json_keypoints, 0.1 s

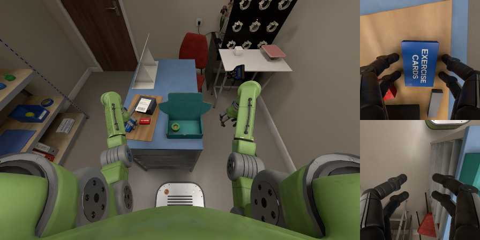R 474 -287 971, 0 0 -100, 0 100 0, 43, tips 18 -30 146, 18 30 146, -18 30 146, -18 -30 146. L 520 354 863, 0 0 -100, 28 96 0, 73, tips 19 45 147, 18 -45 146, -18 -45 146, -18 45 147. Base. Head 0 57. Camera 103 0 1576, 54 0 -84, 0 -100 0
{"right": {"points": [473.6, -286.5, 1090.9, 473.8, -318.3, 970.9, 473.5, -254.9, 970.9], "thumb": [18.5, -29.9, 146.5], "index": [18.4, 29.5, 145.9], "middle": [-18.4, 29.7, 146.2], "ring": [-18.4, -29.9, 146.3]}, "left": {"points": [519.9, 353.8, 982.8, 532.7, 398.9, 862.9, 506.4, 309.3, 862.7], "thumb": [18.8, 44.8, 146.5], "index": [18.4, -44.6, 146.5], "middle": [-18.4, -44.6, 146.3], "ring": [-18.4, 44.7, 146.7]}, "base": [0.0, 0.0, 0.000], "head": [0.002, 0.998]}

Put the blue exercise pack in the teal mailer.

{"right": {"points": [473.9, -286.4, 1090.8, 474.0, -318.2, 970.8, 473.7, -254.8, 970.8], "thumb": [18.5, -29.2, 146.3], "index": [18.4, 29.4, 146.0], "middle": [-18.4, 29.4, 146.5], "ring": [-18.4, -30.1, 146.3]}, "left": {"points": [520.0, 353.7, 982.6, 531.1, 392.5, 862.6, 508.4, 315.4, 862.5], "thumb": [18.8, 35.8, 146.5], "index": [18.4, -35.6, 146.5], "middle": [-18.4, -35.6, 146.3], "ring": [-18.4, 36.7, 146.7]}, "base": [0.0, 0.1, 0.000]}
